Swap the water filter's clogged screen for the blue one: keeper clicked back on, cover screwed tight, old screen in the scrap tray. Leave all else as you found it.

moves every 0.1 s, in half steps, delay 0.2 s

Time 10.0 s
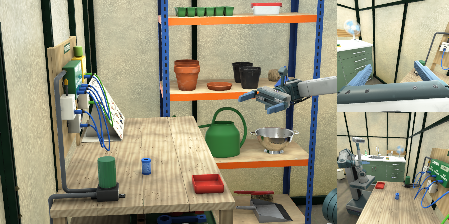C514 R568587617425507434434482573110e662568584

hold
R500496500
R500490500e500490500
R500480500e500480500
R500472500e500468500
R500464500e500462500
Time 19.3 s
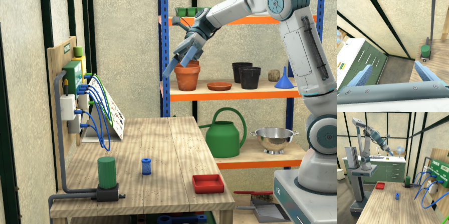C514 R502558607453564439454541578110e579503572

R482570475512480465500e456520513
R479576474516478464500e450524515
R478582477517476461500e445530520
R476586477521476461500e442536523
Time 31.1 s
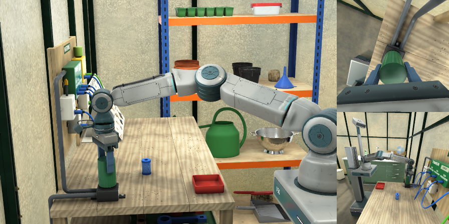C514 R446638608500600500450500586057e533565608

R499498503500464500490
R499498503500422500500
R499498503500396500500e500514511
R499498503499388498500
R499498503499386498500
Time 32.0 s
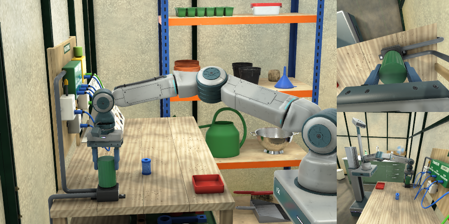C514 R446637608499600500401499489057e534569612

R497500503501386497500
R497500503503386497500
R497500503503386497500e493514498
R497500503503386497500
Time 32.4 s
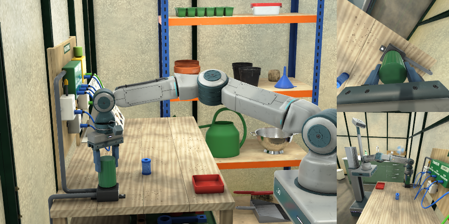C514 R446637608499600499439498421057e534570613

R497500503503386497500
R497500503503388497500e494514496
R497500503503388497500
R496500501504386499500
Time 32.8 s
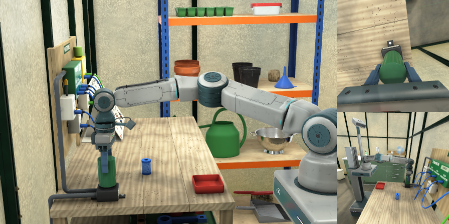C514 R446637608499600498515499401057e534573614

R496500501504386499500e497508497
R496500501504386499500
R496500501502386499500e497510499
R498500501502386499500
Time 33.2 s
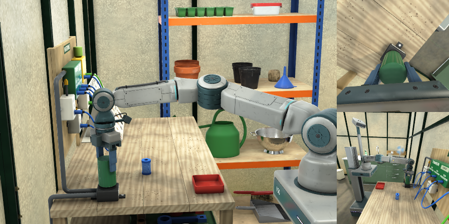C514 R446637608500600499581499442057e534575614

R498500501502388499500e498510501
R498500501502386499500
R497500499502390499500
R497500499502424499500
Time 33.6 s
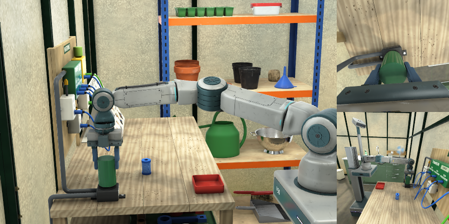C514 R446637609500600499600500508057e534576614

R498500501502466499500
hold
hold
R500500500500500500500
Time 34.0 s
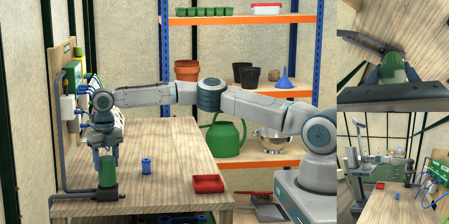C514 R446637608500600499581501559057e534577614

hold
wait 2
R500500500500500500511
hold
hold
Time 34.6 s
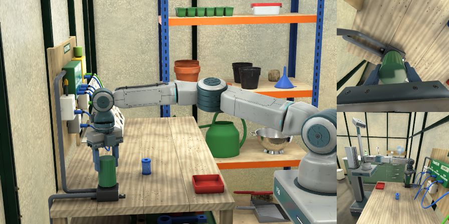C514 R446637608500600499580501560068e534576614

R500500500502530499500
R500500500502574499500
R499500498503602501500e499494496
R500500500501610502500
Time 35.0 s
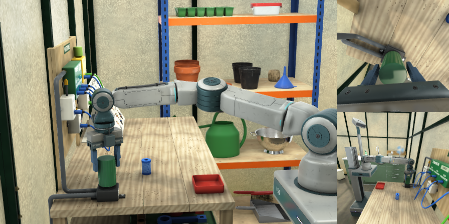C514 R446637609500600500588500548068e534576614

R500500500501612502500
R500498500501612502500e499492498
R500498500501612502500
R501500502500612500500
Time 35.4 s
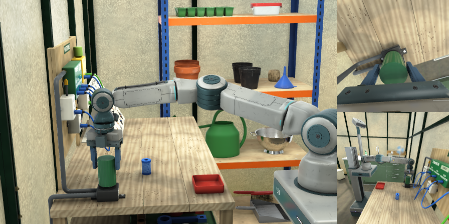C514 R445637608500600500592500462068e533574613

R500500500500610500500e500492494
R499500498501610502500
R500500500501612502500
R501498502501612502500e501492497
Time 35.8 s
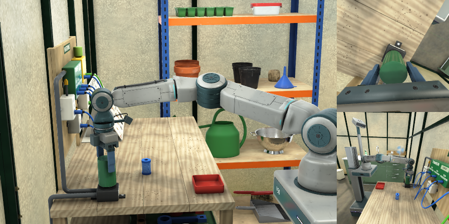C514 R445637608500600500537500407068e533572612

R500498500501612502500
R500502500499612503500
R499500498499612503500e501492497
R502500499500610500500
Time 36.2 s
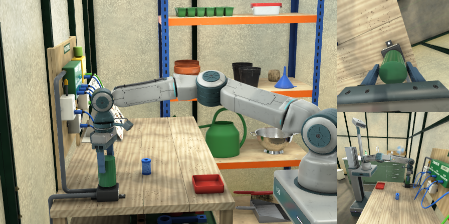C514 R445637609500600500468500405068e533571612

R500498500500610500500
R500498500501612502500e500486494
R500498500501612502500
R501500502501612502500e500492496
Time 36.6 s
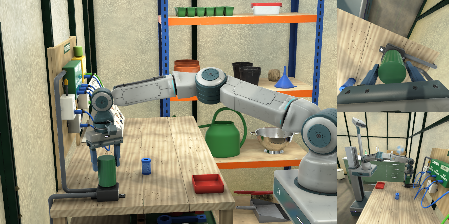C514 R445637608500600500406500467068e533568610

R500500500501612502500
R500500500501612502500
R500498500501610502500e499488492
R499498498501610502500
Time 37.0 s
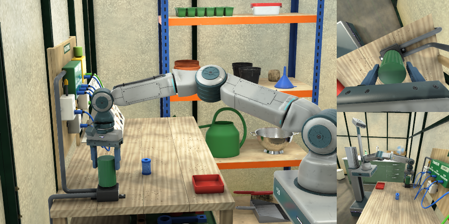C514 R446637609500600500407500536068e533566609

R500500500501584502500
R500500500498540501500
R502500499498510501500
R500500500500500500460
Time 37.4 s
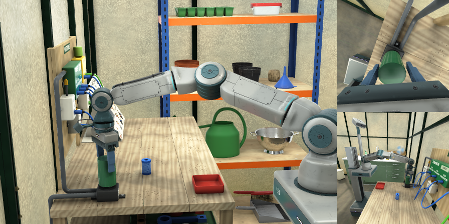C514 R445637608500600500449500586068e532564607

R500500500502500499460
R499500503500500500460
R499500503500500500490
R499500503502498499490
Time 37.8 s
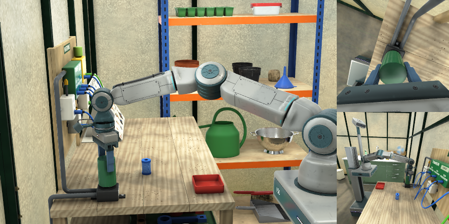C514 R446637608500600499450501587057e533563607

R499500503502472499490
R499500503500428500500e499510509
R499500503500398500500
R499500503502388499500e501516513
R499500503501388497500
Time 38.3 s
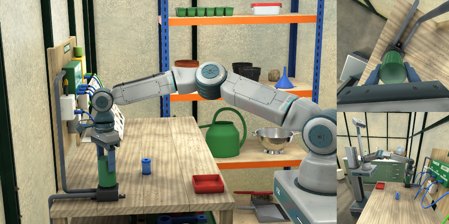C514 R446637608500600500425500566057e533565608

R499500503501386497500
R499500503501386497500
R499500503501386497500e498516505
R499500503501388497500
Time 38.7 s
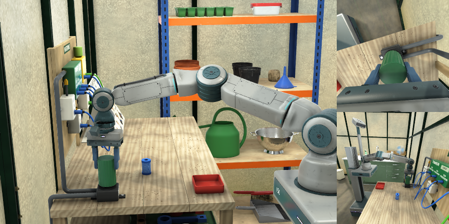C514 R446637608499600500400499492057e534567610

R499500503501386497500
R499500503501386497500e497516503
R499500503503386497500
R499500503503388497500
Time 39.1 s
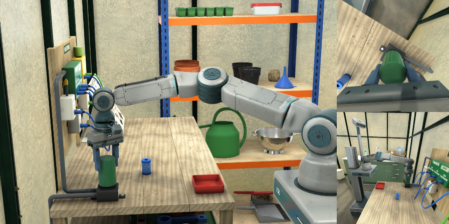C514 R446637608499600499436499423057e534569612

R499500503503388497500e496514500
R499500503503386497500
R499500503504386499500
R499500503504386499500e496510500
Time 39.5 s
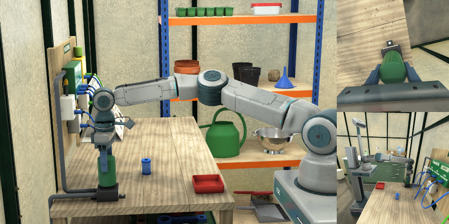C514 R446636608499600499510499401057e534572613

R499500503504386499500
R499500503504388499500
R499500503502388499500e498508501
R499500503502388499500
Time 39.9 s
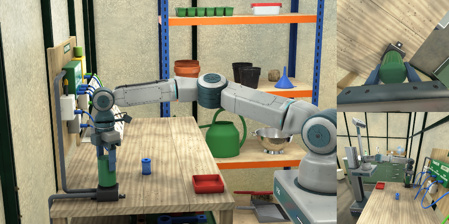C514 R446636608500600499579499439057e534573613

R499500503502388499500e499512503
R499502503502388499500
R499502503502388499500
R499502503502416499500
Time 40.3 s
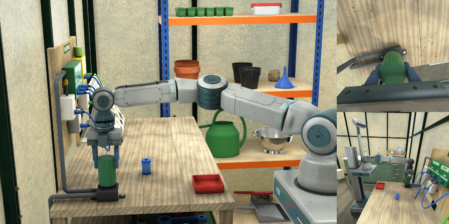C514 R446636608500600499599500515057e534575614

R501502502502460499500
R501502502502490499500
hold
R501502502502500499511
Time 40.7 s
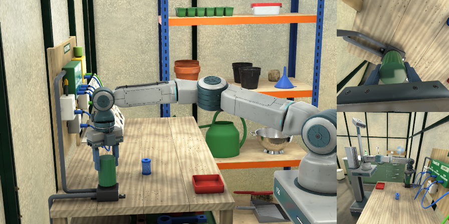C514 R446636608500600499581501559057e534575614

hold
hold
R499498498502528499500e499504498
R499498498500572500500
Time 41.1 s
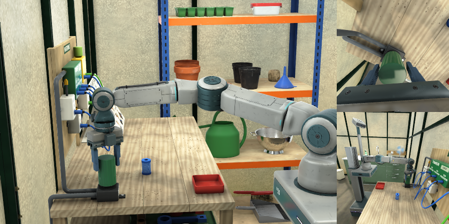C514 R446636609500600500581500559068e534575614

R499500498501602502500
R500500500501610502500e499494498
R500498500501610502500
R500500500500612500500
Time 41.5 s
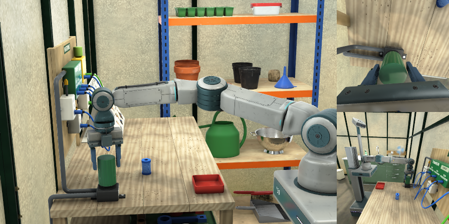C514 R446636609500600500599500511068e534575614

R500498500500612500500e500494496
R500500500501612502500
R501500502501612502500
R500500500501612502500e501492497
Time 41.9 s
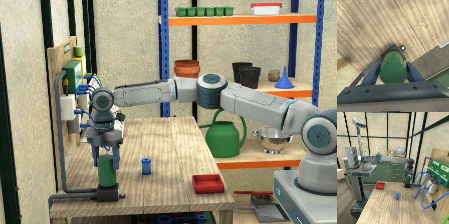C514 R446636608500600500583500444068e533573613

R499498498501610502500
R500500500501610502500
R500498500501612502500e500490496
R499500498499612503500
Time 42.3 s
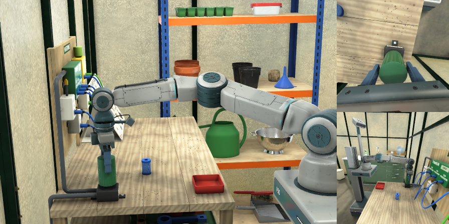C514 R445636609500600501508501400068e533571612

R500500500498612501500
R500500500500612500500e499490492
R499498498501612502500
R500500500501610502500e501494497
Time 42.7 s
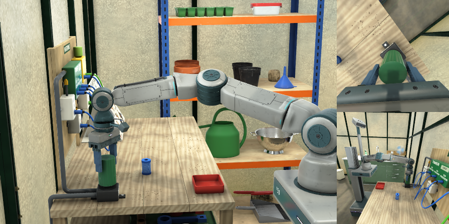C514 R446636609500600500433500426068e533569611

R501500502501610502500
R500500500501612502500
R499498498501612502500
R499498498499612503500e500490494
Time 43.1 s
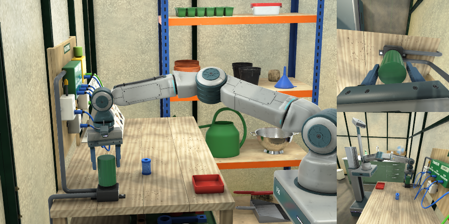C514 R445637609500600500400500496068e533567609

R500500500499612503500
R501500502501610502500
R500498500500582500500
R500500500500540500500
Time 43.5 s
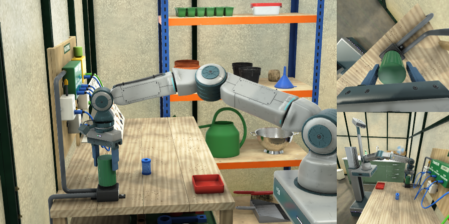C514 R445636609500600500428500569068e533564607

R500500500
R502498499500500500460
R500498500500500500460
R500500500500500500460
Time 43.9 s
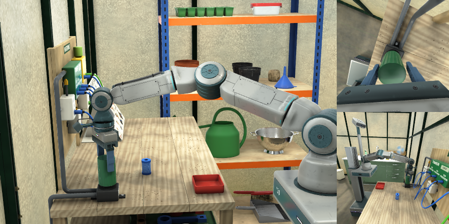C514 R445636609500600500450500586068e532563607

R499500503500500500490e501504504
R499500503500500500490e502504506
R499500503500472500490e502506506
R499500503500428500500
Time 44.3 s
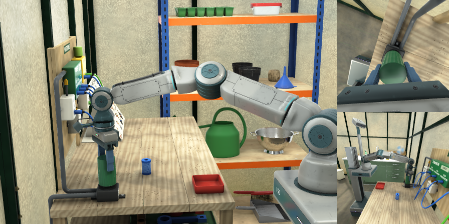C514 R446636608500600500450501587057e532563607

R499500503500398500500
R499500503500388500500e503514512
R499500503499388498500
R499500503501388497500
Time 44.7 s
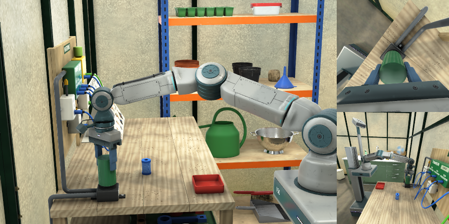C514 R446636608500600500414500550057e533565609

R499500503501386497500e499518509
R499500503501386497500
R499500503501386497500
R499500503501386497500
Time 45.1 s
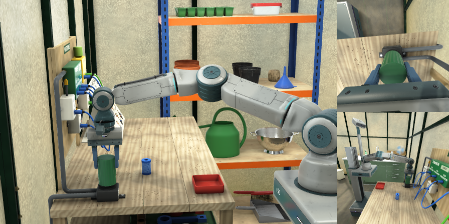C514 R446636608499600500404499473057e534568611

R499500503500388496500e496516500
R497502503502388495500
R497502503503386497500
R497502503503386497500e497514499
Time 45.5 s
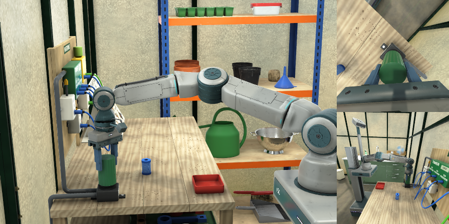C514 R446636608499600499452499412057e534570613

R499502503503386497500
R499502503503388497500
R499502503504388499500e494512500
R499502503504386499500
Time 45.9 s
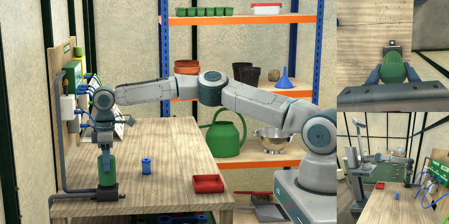C514 R446636608499600498531499405057e534571613

R499502503504386499500
R498502501504386499500e498512501
R498502501502388499500
R498502501502388499500
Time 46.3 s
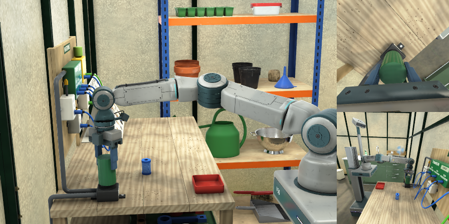C514 R446636608500600499590500456057e534574614

R500502500502388499500e499510503
R500502500502388499500
R500500500502416499500
R502496499502460499500
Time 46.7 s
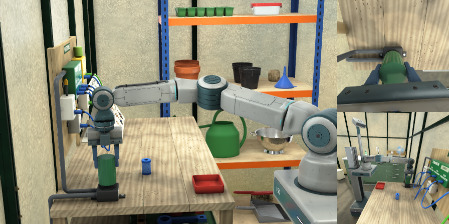C514 R446635609500600499594501534057e534576614

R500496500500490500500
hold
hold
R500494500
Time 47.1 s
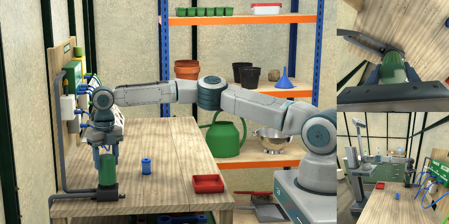C514 R446635608500600500581500559057e534575614

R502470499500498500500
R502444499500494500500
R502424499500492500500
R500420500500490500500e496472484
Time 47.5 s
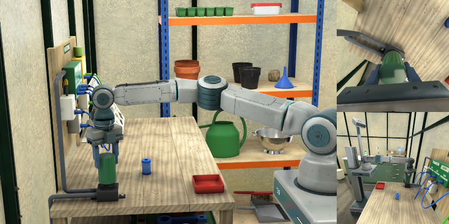C514 R446631609500600500580500560057e534572614

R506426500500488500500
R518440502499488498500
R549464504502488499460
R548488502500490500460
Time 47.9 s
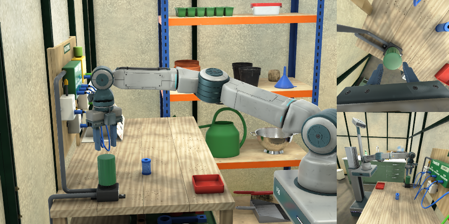C514 R447616609500600500575500566047e535566612

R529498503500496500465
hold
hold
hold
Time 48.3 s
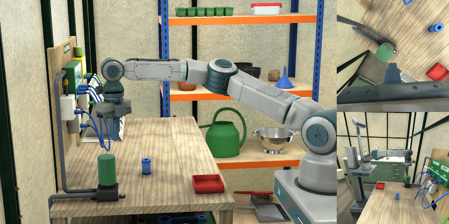C514 R454612609499600500572500570000e541562618

R498500501500500500540
R486506497500500500540
R473514496500500500540
R466524496500500500540
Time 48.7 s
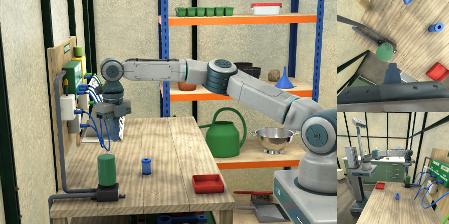C514 R453613609500600500572500570016e540563617

R466530496500500500540
R477530496
R487530499
R494518500
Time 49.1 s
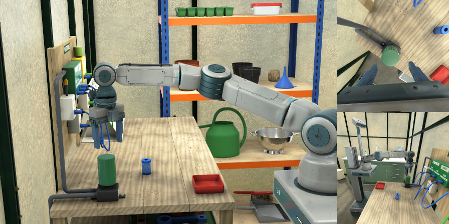C514 R447617608500600500572500570080e535566612

R498506501
hold
hold
R501520502
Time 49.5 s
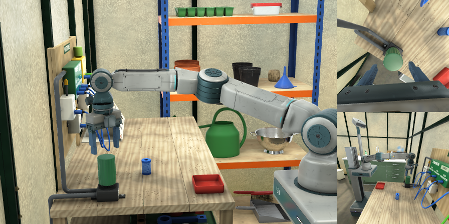C514 R446621608500600500572500570080e534568611

R501542502
R501558502
R500556500e501532513
R500544500
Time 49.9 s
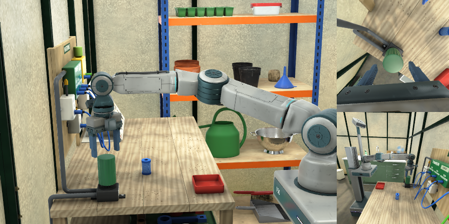C514 R446627608500600500572500570080e534571613

R500532500
R500518500
hold
hold
